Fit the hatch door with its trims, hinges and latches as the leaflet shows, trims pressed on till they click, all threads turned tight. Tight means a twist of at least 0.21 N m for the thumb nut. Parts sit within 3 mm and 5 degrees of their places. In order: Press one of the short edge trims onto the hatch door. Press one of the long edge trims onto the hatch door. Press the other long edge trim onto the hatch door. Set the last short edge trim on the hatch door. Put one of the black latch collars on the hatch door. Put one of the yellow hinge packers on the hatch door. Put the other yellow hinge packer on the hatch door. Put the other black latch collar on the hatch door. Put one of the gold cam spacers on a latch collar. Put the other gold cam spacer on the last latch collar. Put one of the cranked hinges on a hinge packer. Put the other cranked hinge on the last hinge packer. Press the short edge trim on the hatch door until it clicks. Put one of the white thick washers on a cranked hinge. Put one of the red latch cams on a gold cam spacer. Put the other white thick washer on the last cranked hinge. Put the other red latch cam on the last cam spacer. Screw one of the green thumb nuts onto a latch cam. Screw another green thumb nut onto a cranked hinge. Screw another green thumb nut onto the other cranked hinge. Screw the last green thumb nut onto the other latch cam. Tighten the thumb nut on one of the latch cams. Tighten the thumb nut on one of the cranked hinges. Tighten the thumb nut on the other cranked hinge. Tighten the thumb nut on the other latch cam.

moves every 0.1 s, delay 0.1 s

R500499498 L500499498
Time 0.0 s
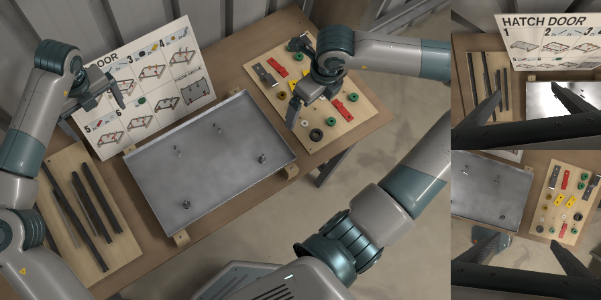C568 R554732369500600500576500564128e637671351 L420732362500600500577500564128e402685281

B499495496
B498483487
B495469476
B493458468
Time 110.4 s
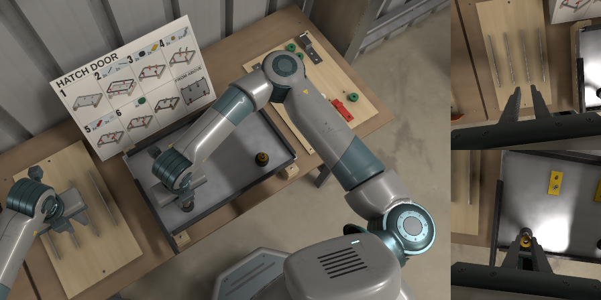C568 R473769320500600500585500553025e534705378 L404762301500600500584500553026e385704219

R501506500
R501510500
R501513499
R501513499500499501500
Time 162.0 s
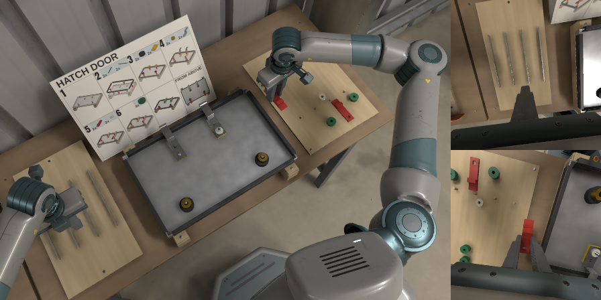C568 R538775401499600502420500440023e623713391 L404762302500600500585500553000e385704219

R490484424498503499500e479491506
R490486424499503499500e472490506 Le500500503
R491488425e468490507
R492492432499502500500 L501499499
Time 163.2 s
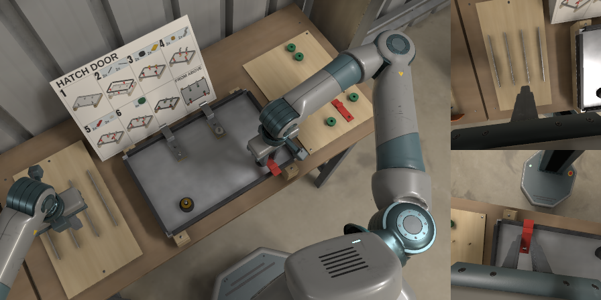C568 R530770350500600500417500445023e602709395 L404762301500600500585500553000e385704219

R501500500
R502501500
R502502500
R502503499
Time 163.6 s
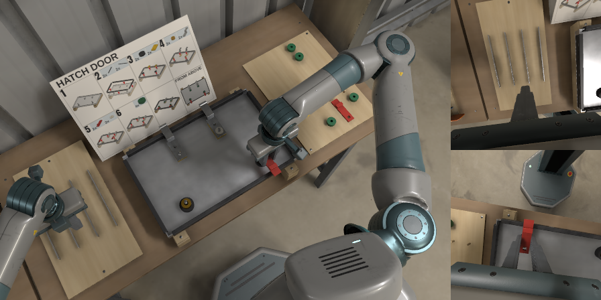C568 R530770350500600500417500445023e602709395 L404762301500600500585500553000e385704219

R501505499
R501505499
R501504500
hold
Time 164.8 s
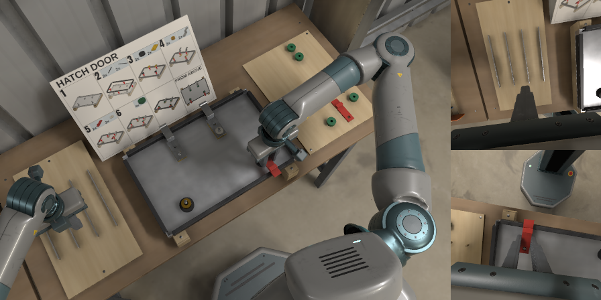C568 R531772350500600500417500445023e602711395 L404762301500600500585500553000e385704219

hold
R501502499
R501505500500499501500
R501507500
R502508500
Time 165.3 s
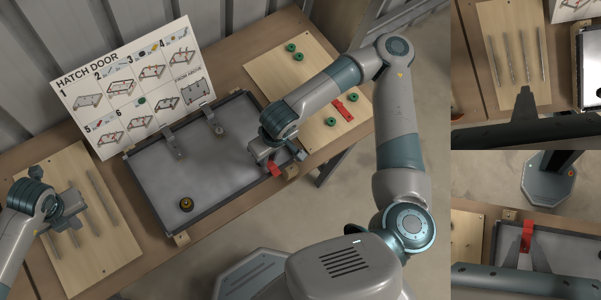C568 R531774350500600500417500444023e603712395 L404762301500600500585500553000e385704219

R501507500
R501506500
hold
R501502500
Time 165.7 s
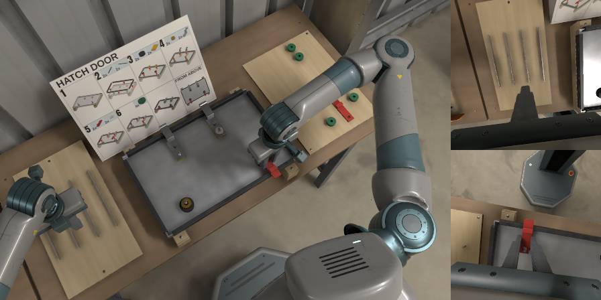C568 R531776350499600500417499444023e603714395 L404762301500600500585500553000e385704219

hold
hold
R501500500500500500512
hold
hold
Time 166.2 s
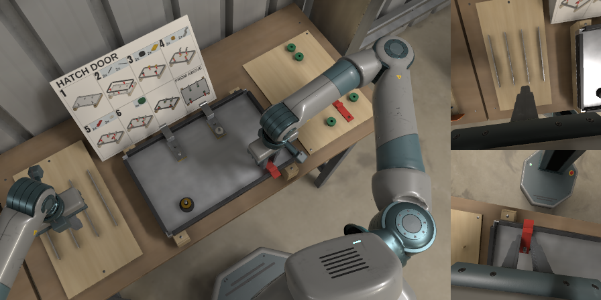C568 R531776350499600500417499444035e603714395 L404762301500600500585500553000e385704219

hold
hold
hold
R503484501
R506470506
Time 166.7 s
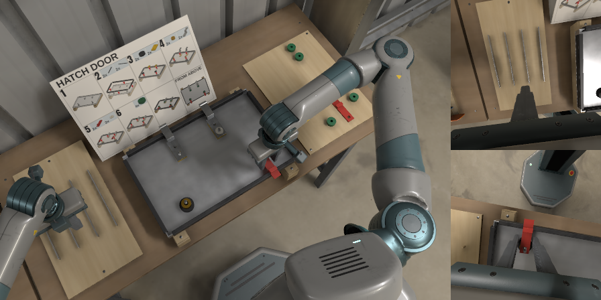C568 R531776350499600500417499444035e603714395 L404762301500600500585500553000e385704219

R518463521
R531468537500500500503
R542481551e568493486
R547493558e571501482 Le500502503
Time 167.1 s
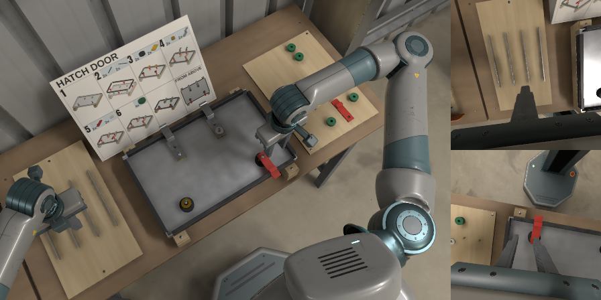C568 R539764361499600500417499444038e618707392 L404762301500600500585500553000e385704219

R549505560e567506478
R549512560e559510477
R548516560e552510477
R548519560e545509478
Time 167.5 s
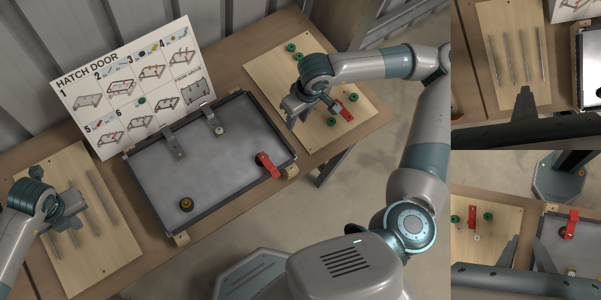C568 R554767380499600499417499444038e636709386 L404762302500600500585500553000e385704219

R547522559
R546524558
R543525553501500499500
R538525548
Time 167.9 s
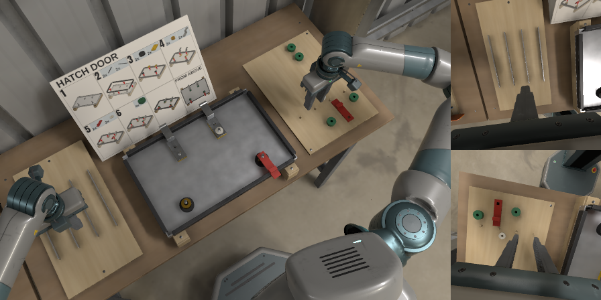C568 R570774400499600499417498444038e651712378 L404762302500600500585500553000e385705219

R531524538
R523521529
R513514516
hold
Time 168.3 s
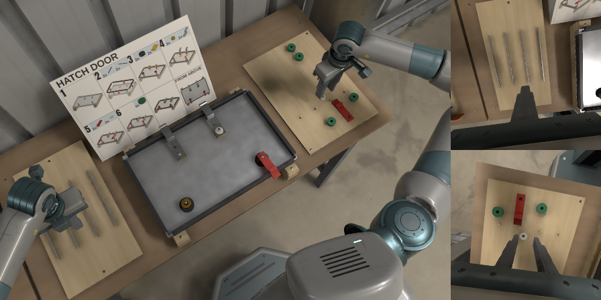C568 R581783413500600499417499444038e656715375 L404762302500600500585500553000e385705219

R501501501
hold
hold
hold
hold
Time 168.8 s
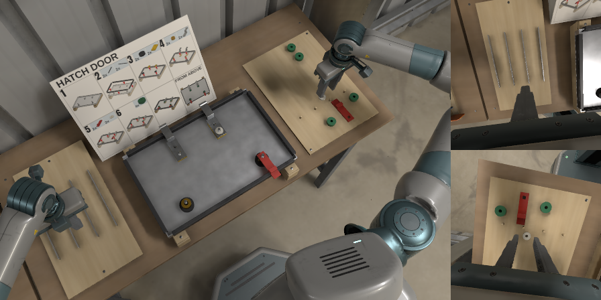C568 R581784414500600500417500444038e657715374 L404762302500600500585500553000e385705219

R499499499
hold
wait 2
R500507498501501500500
R500515498
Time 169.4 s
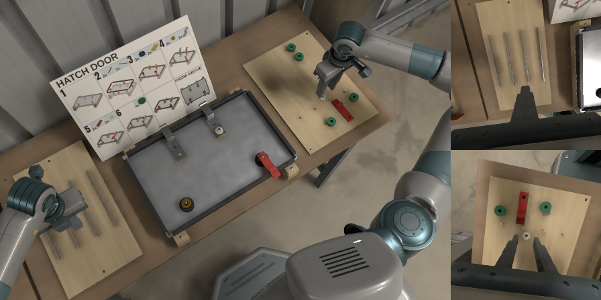C568 R581784414500600500417500444038e656716374 L404762302500600500585500553000e385705219

R500520498
R500519499
R500516499
R500511499
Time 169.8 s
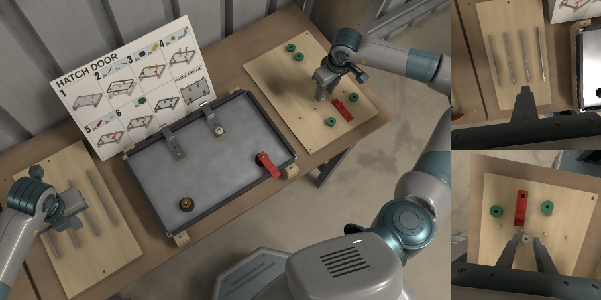C568 R581790414500600500417500444038e656717374 L404762302500600500585500553000e385705219

R500506499
hold
hold
R500499499500500500462
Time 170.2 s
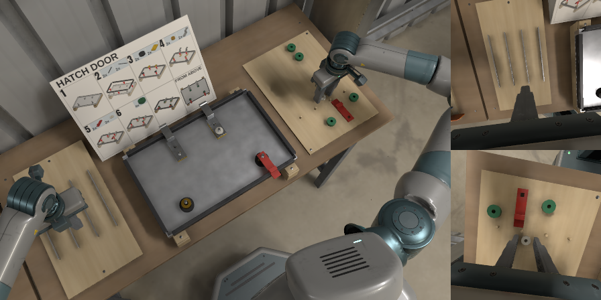C568 R581793414500600500417500444038e656718374 L404762302500600500585500553000e385705219

hold
hold
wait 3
R494485496e495493504
R485472491
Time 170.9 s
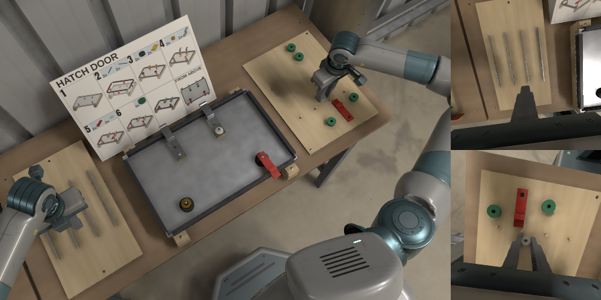C568 R581793414500600500417500444023e656718375 L404762302500600500585500553000e385705219

R467463483
R451464475
R439469469
R433475467
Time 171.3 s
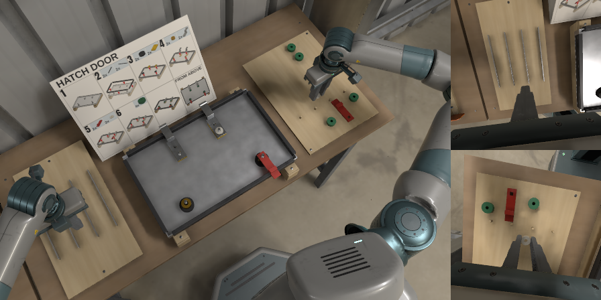C568 R569781408500600501417500444023e647715381 L404762301500600500585500553000e385704219

R431481465499501500500e441494528 Le500500501
R430485464
R430487464
R429490464
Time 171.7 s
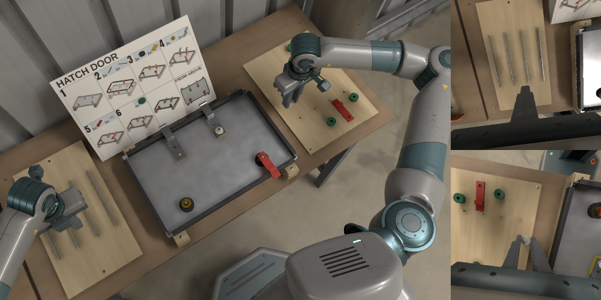C568 R547775398501600500416501445023e631713388 L404762302500600500585500553000e385704219

R429491464
R429493464500501501500e425496512
R429495464
R429496464
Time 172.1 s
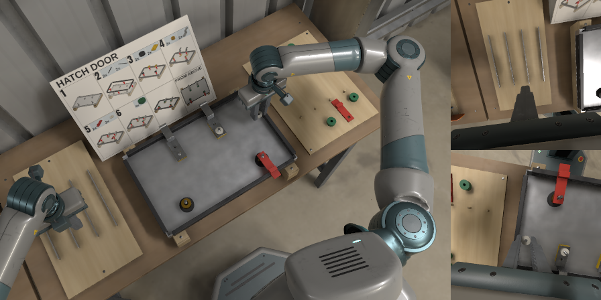C568 R519772384501600500416500446023e599712395 L404762302500600500585500553000e385704219

R429497464
R430498464
R430500464
R432501465
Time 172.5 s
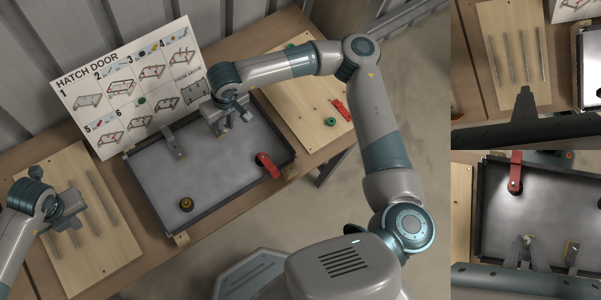C568 R494771372501600500416500446023e572711393 L404762301500600500585500553000e385704219

R437502468500501501500
R446504472
R458506478
R470507484
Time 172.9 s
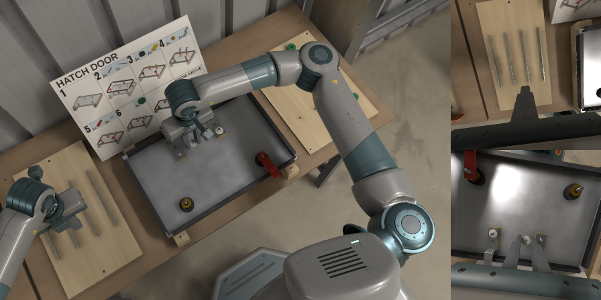C568 R472773361501600500415500447023e551712387 L404762301500600500585500553000e385704219

R483505491
hold
hold
hold
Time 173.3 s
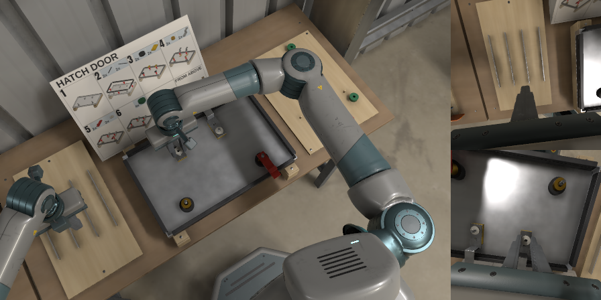C568 R466774358500600500415500447023e547713385 L404762301500600500585500553000e385704219

hold
hold
R502499500
R503499500
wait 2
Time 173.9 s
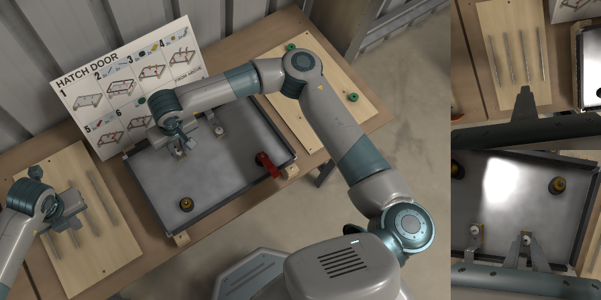C568 R466774358500600500415500447023e547713385 L404762301500600500585500553000e385704219

hold
R501499500501500500500
R501501500
R501504500
R501506499
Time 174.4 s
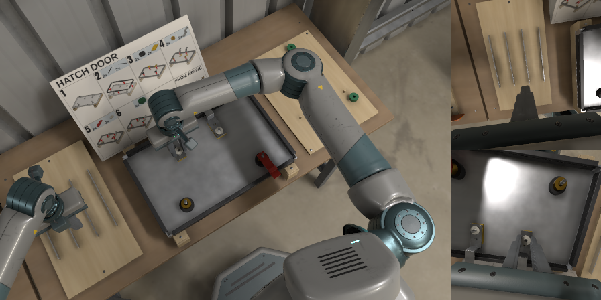C568 R466775359500600501415500447023e547713385 L404762301500600500585500553000e385704219

R501505499
hold
hold
hold
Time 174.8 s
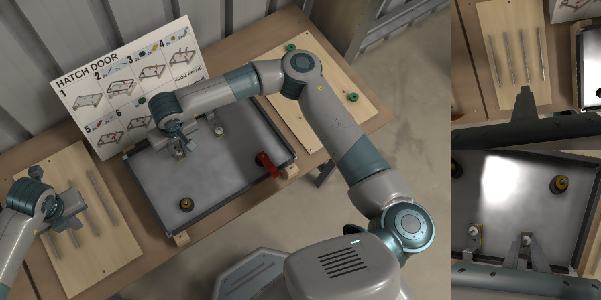C568 R466777358500600501415500447023e547714385 L404762301500600500585500553000e385704219

R502504500
R502508500
R502510500
R501507500
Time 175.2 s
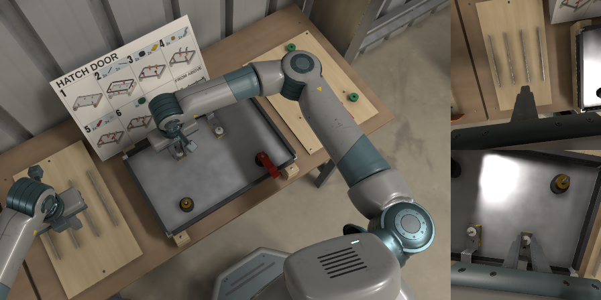C568 R466779358500600500415500447023e547715385 L404762301500600500585500553000e385704219

R501504500
hold
hold
hold
hold
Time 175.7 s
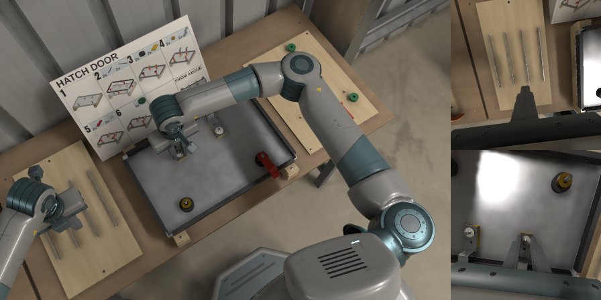C568 R466780359500600501415500447023e547716385 L404762301500600500585500553000e385704219

R501500499500500500512
hold
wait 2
R502498500
hold
